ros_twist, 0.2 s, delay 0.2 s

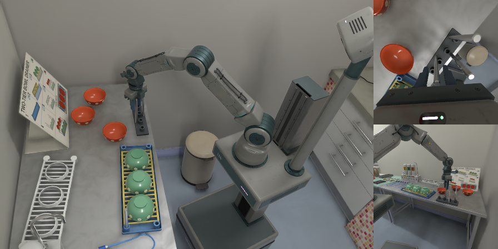R 408 -492 937, -1 0 -100, -91 -41 1, 36. Base. Camera 845 584 2047, -40 -56 -72, -87 47 11

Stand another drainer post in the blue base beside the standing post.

twist: {linear: {x: 0.001, y: 0.001, z: -0.002}, angular: {x: -0.02, y: -0.03, z: 0.00}}
gripper: {position: 0.000}
cmd_vel: {linear: {x: 0.000, y: 0.000}, angular: {z: 0.00}}
